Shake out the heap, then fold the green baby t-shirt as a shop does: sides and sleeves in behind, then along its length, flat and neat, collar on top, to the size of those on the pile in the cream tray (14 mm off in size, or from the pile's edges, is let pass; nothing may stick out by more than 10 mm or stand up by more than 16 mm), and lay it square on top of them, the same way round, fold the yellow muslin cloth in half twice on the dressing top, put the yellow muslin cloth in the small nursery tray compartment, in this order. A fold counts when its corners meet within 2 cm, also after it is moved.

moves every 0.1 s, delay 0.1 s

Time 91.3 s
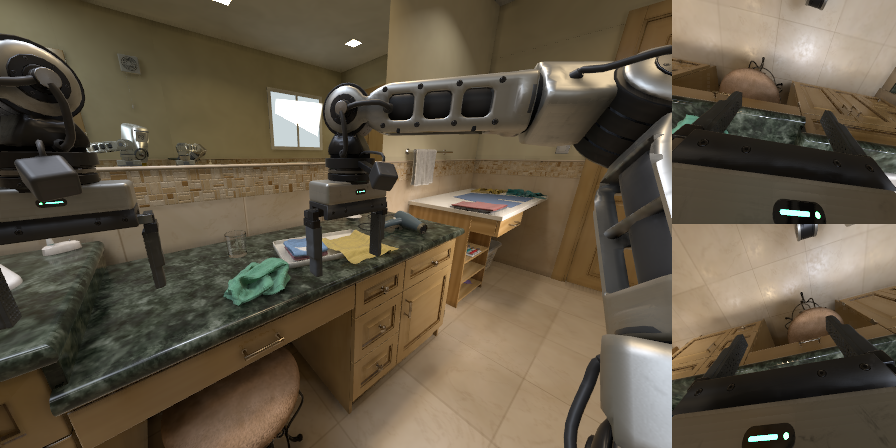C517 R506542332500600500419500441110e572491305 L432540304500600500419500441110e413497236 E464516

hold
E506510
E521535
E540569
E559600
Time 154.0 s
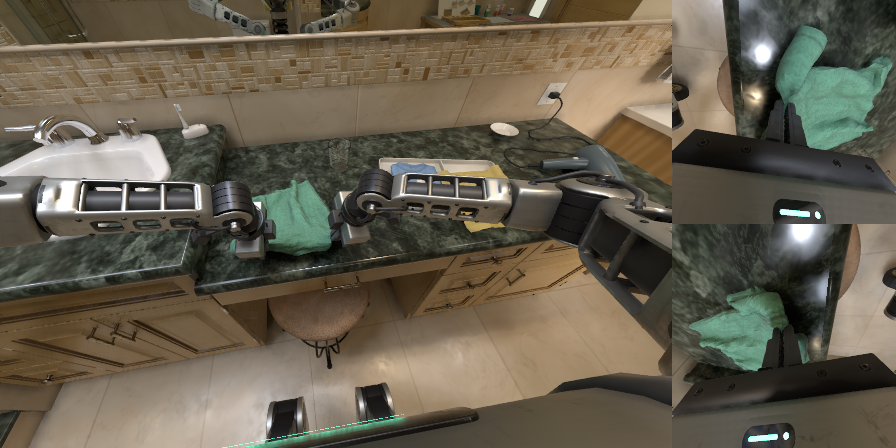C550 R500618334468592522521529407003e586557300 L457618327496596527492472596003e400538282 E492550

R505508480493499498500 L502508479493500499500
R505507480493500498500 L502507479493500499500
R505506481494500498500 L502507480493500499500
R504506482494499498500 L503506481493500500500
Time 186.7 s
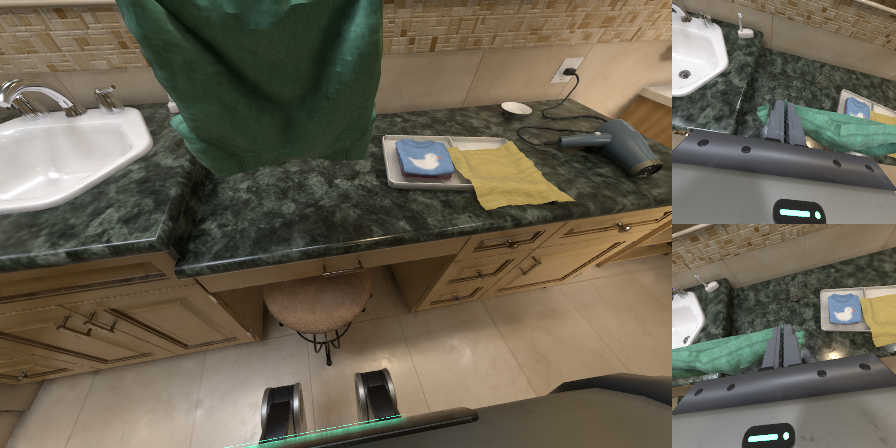C550 R509500328487563577598500518003e584490296 L457500320487563576599500517003e398480255 E492550

R488486587532500506500 L488486588533500506500e503515524
R492488570527499504500 L491489569527501505500e503512519
R497494529 L497494529e501506508
R503501474493500499500 L504501474493500498500e496503498
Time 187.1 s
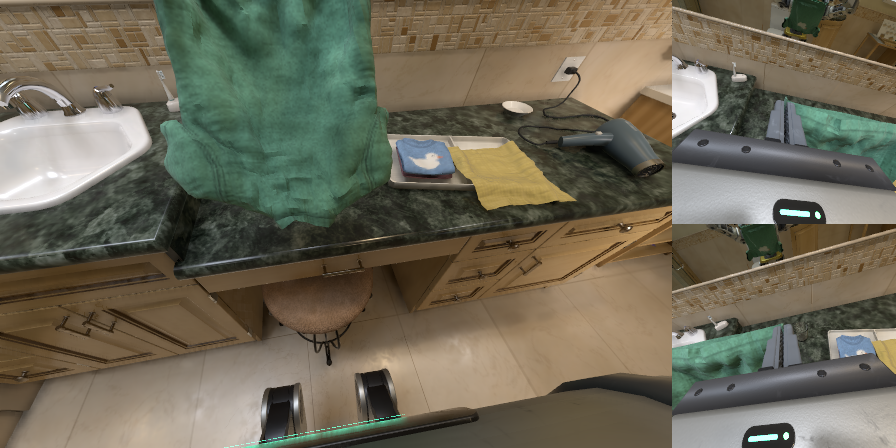C550 R505496356484533593598499517003e584497299 L454496347484533593599500517003e399484262 E492550

R510511429474501496500 L509511429474500495500
R513514412468500494500e499477487 L511514412467500495500
R509509441478500495500 L508509441477500498500
R503506486493500498500 L502506485492500500500
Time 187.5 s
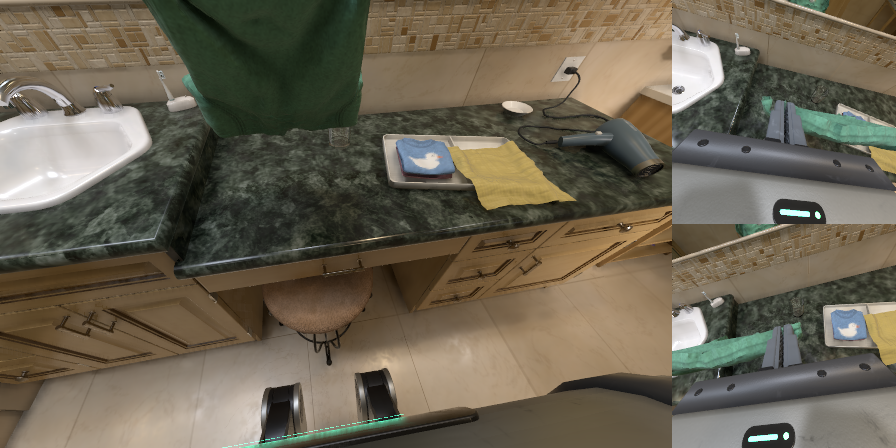C550 R509499330486561578598500518003e584490296 L457499321487561578599500516003e397481257 E492550

R496511529507501502500 L496511528508500501500
R493514547516500503500 L493514547516500502500
R495510534513500502500 L496510533512500502500
L499503512505500501500
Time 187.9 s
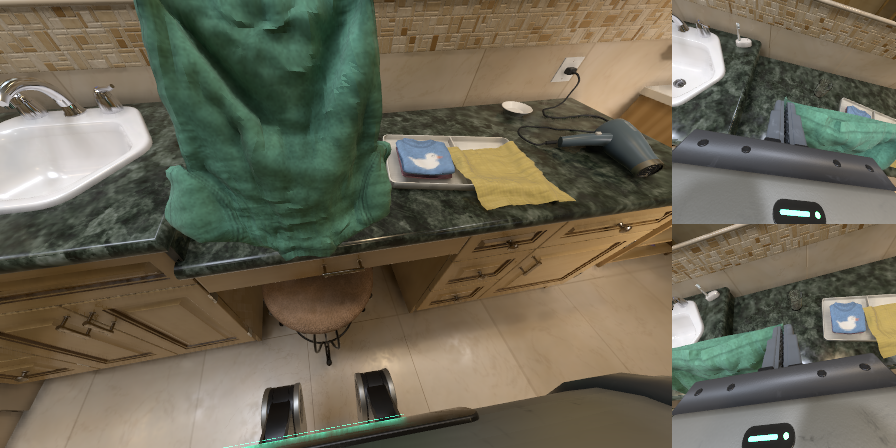C550 R507504340486552584599500517003e585495298 L456504331485553584599500517003e397485261 E492550

hold
hold
hold
hold
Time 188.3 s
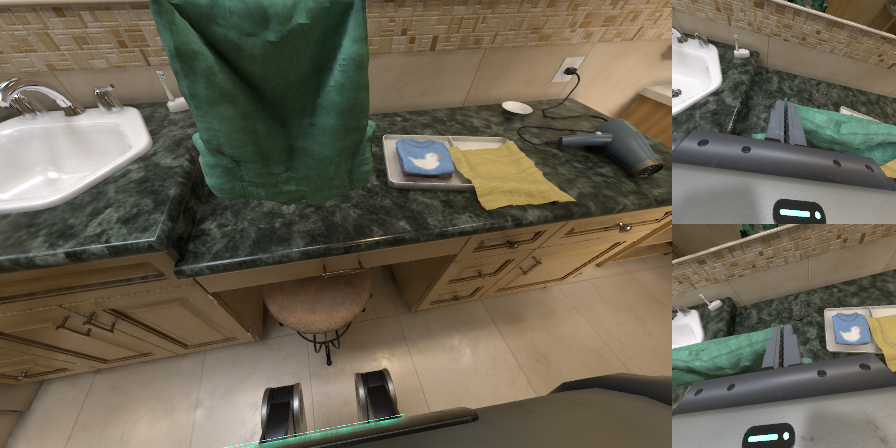C550 R507504341485550585599500517003e585495299 L456504333485550585599500517003e397486261 E492550

hold
hold
hold
hold
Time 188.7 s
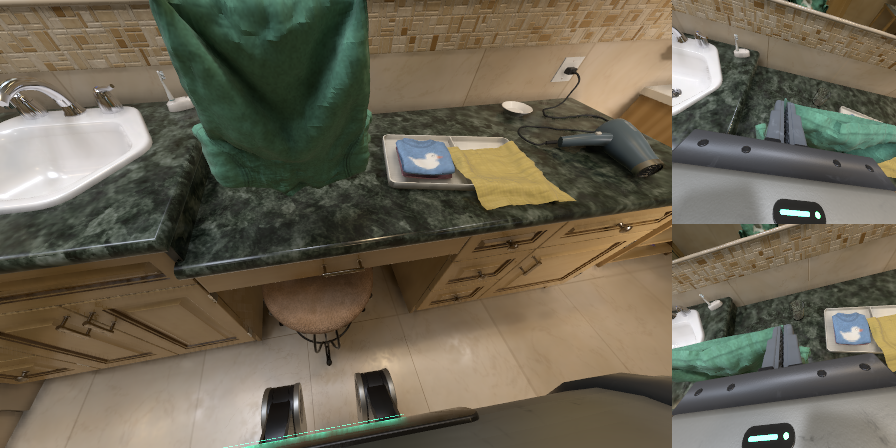C550 R507504341485550585599500517003e585495299 L456504333485550585599500517003e397486261 E492550

hold
hold
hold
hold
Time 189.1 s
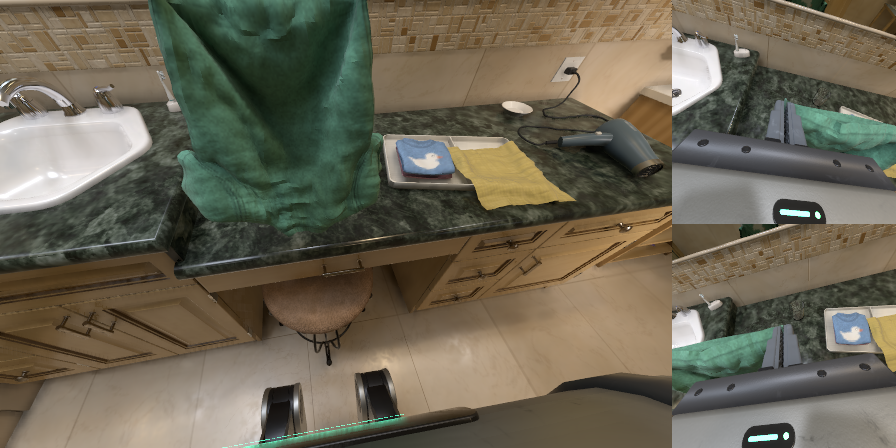C550 R507504341485550585599500517003e585495299 L456504333485550585599500517003e397486261 E492550

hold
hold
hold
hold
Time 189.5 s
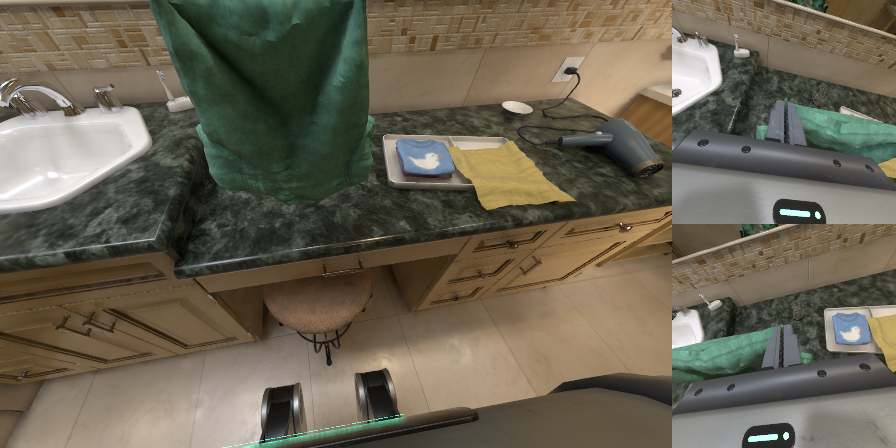C550 R507504341485550585599500517003e585495299 L456504333485550585599500517003e397486261 E492550

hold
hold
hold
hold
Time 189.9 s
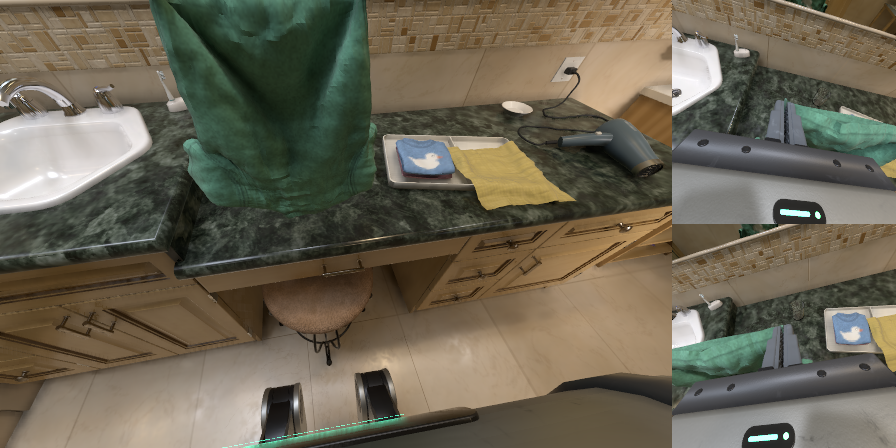C550 R507504341485550585599500517003e585495299 L456504333485550585599500517003e397486261 E492550

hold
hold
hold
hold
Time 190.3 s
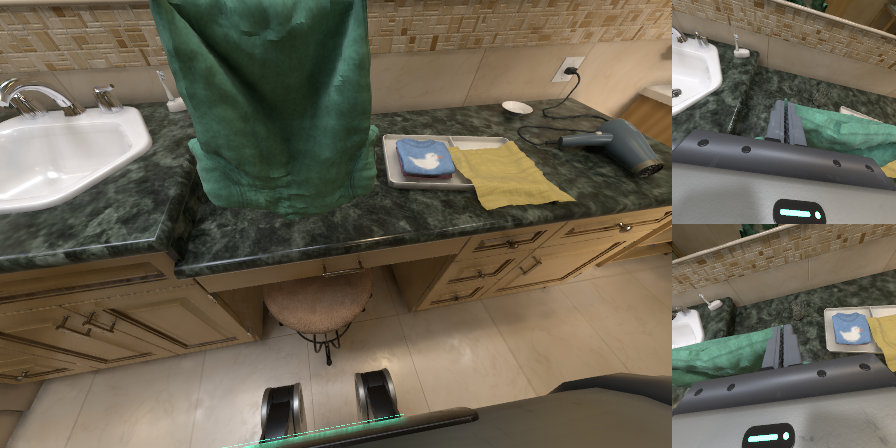C550 R507504341485550585599500517003e585495299 L456504333485550585599500517003e397486261 E492550

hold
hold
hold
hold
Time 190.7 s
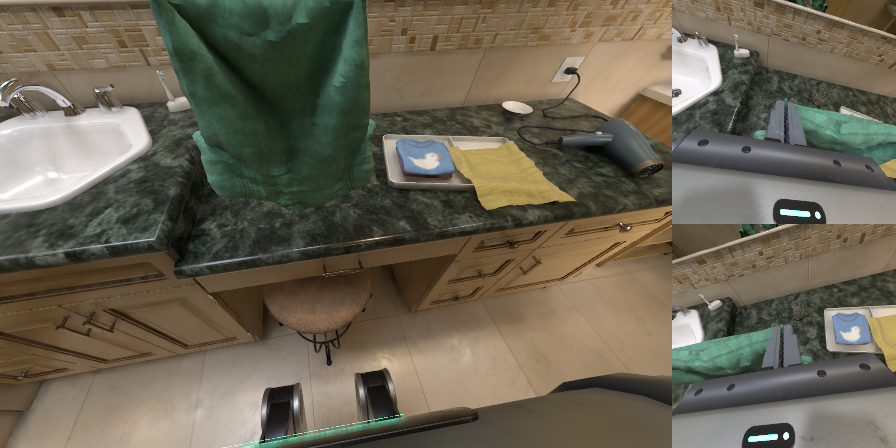C550 R507504341485550585599500517003e585495299 L456504333485550585599500517003e397486261 E492550

R500501499497500499500 L500502498497500500500
R500503497493500499500 L500504497494500499500
R501505496491500499500 L500505496491500499500
R501506495490500498500 L501505495490500498500
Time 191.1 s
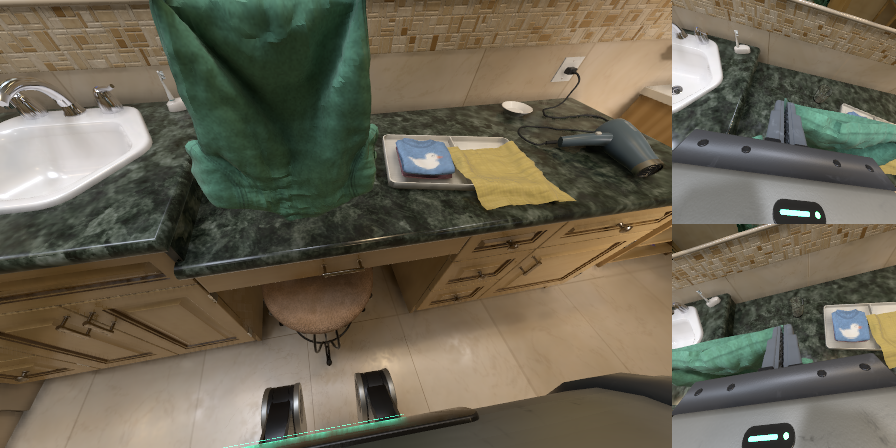C550 R507505340486556582598500517003e584495299 L456505332486555582599500517003e397486262 E492550

R501507494489500498500 L501506494489500498500
R501507494488500498500 L501507494487500498500
R501508494487500497500 L501508493486500498500
R501507493486500497500 L501507493486500498500
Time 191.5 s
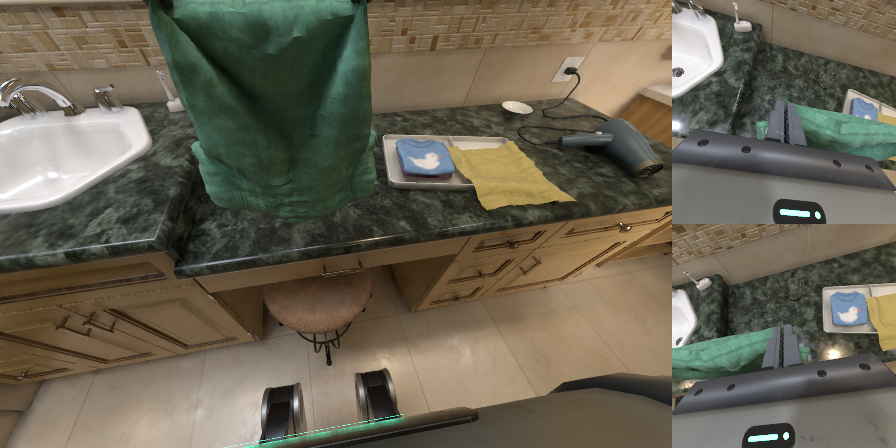C550 R508508338487569571598500517003e582495300 L456508329488570571599500517003e398485263 E492550

R501507492486501497500e494495500 L500507493487500498500
R501507493486501498500e496493498 L501507493487500498500
R501507493487500498500e497491496 L501507493487500498500
R502506493488500498500e497494498 L501506493487500498500
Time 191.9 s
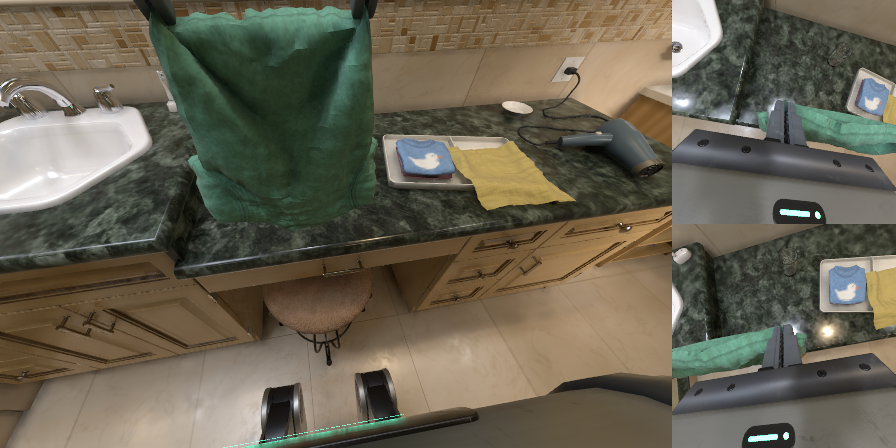C550 R508511335490583555599500517003e580492299 L457511326490582556599501517003e400486265 E492550

R502505494489500498500e496494498 L501506493488500498500
R501505495489500498500e497493497 L501505494490500498500
R500504495491500498500e497494497 L500504495492500498500
R500503495493500499500 L500503496493500499500
